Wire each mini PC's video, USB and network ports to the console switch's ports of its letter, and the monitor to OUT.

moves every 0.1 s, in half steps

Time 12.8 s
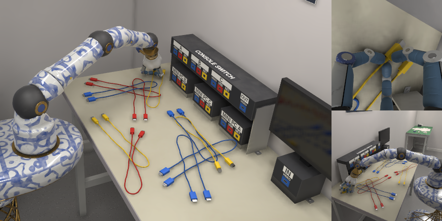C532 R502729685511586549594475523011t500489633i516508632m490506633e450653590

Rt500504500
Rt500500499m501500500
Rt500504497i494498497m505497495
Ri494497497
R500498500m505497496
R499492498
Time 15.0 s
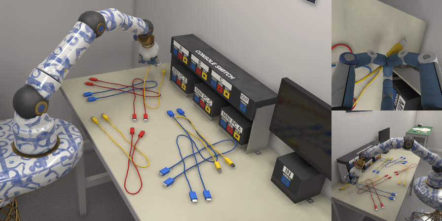C532 R499710673517586548596475512001t500492632i508505629m493506633e444632581

R503490398503546500500t500506496i497499498m508493493
R508500391503550500500t500507495i496498497m510492492
R511500389503552500500t500509494i495497496m511491490
R513500390503552500500i494497496m512490490
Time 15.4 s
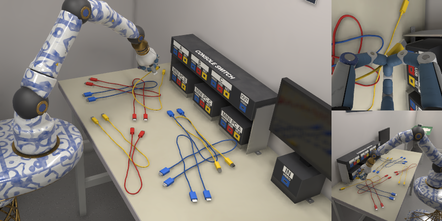C532 R501709650533584542594475476001t500493632i507504629m494506633e434617572

R511502392502552499500t500510493i493496495m514489488
R513502398502550499500t500510493
R518504407502546499500
R528512429502538499500t500511493
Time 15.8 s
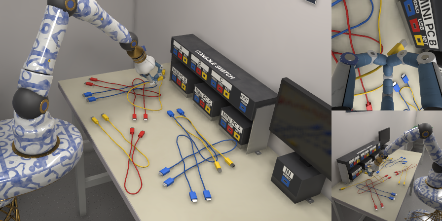C532 R504710628546583531580476445000t500493633i507504629m494506633e423610569

R539518456499530498500
R547524488499518498500t500509494i494497496m512490490
R547526511i495497497m511490491
R542526518t500505496i499499499m507492494
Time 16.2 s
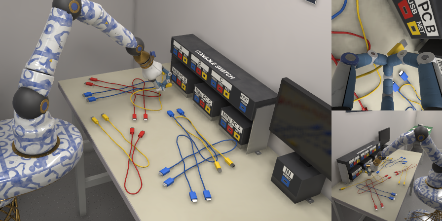C532 R514715626550583525573475437000t500493633i507504630m494507634e426615575

R534520517t500507495i497498498m509492493
R519510511500500500500t500506496i499499499m508492494
R508502504
hold
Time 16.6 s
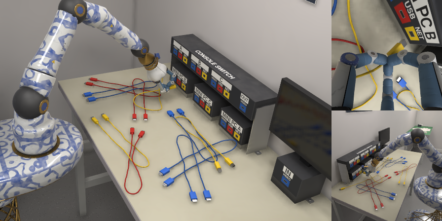C532 R517717628550583525573475437001t500493633i508504630m494506634e430619577

Ri498499499
hold
R504500502
R508502504
R511504504
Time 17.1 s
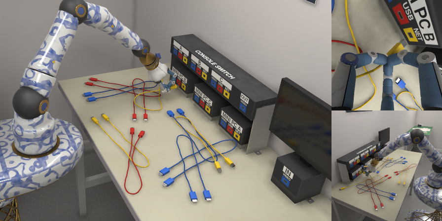C532 R519718629550583525573475437001t500493633i508504630m494506634e430619577

R508504504
R508502504
R508502504
R510502503
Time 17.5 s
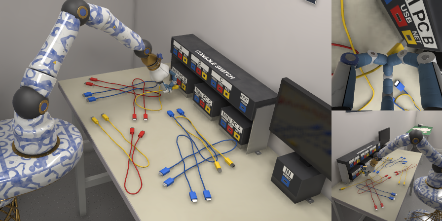C532 R520718630550583525573475437001t500493633i508504630m494506634e432620578

R511502504
R511502504
R510502503
R510504500
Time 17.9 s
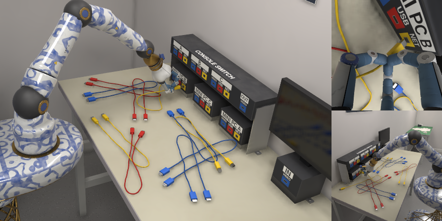C532 R523719630550583525573475437001t500493633i508504630m494506634e434622579

R511502501
R510502503
R508500504499500498500
R509500505497502500500
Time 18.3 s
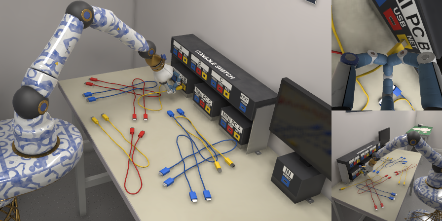C532 R525719631550583525573475437001t500493633i508504630m494506634e435623579

R511498507
R512498506497502500500t500507495i497499498m509492493
R512498506t500508495i496498497m510492492
R512498508t500509494i495497496m511491490
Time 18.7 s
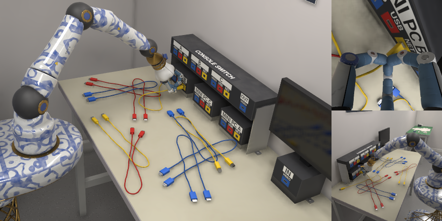C532 R526719632550584522573474436000t500493633i507504630m494506634e435625581

R515500509500502500500t500510493i494497495m513490489
R519500508t500511492i493496494m514489488
R520498509499500498500t500512491i492496493m515489486
R520498509m515489487
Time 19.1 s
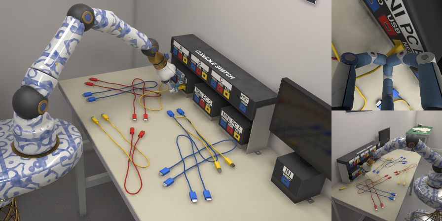C532 R527719633550584521572473436000t500493633i507504629m494506634e436627582

R522500511i492496494
R501502502500500500500
R500502500
R503502500500500500500
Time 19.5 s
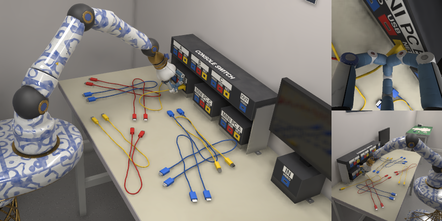C532 R527719632550584521572473436000t500493633i507504629m493506634e436627582

hold
R504500502
hold
R504498502
R503498500502500499500t500507494i495498496m511492490
Rt500498497i502501500m501497495
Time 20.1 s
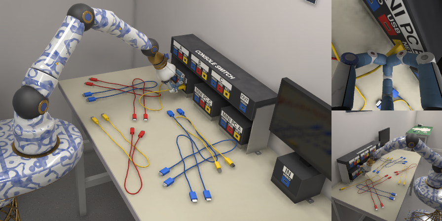C532 R527719632550584522572473436000t500492633i507504629m493506634e435626582

R499498498t500491499i507504503m493502498
R491496495t500490500i508505503m492503499
R480490491t500492501i508505504m491504501
R472482487t500497501i504503502m496502501
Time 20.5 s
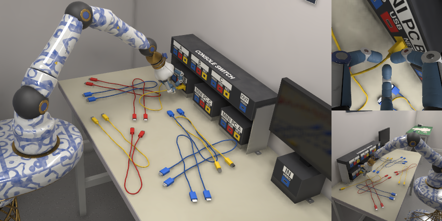C532 R525718631550584522572473436018t500482633i514508632m485509632e434624581

R461468480
R449458474500498500500
R436456471498480501500
R429464475497458505500
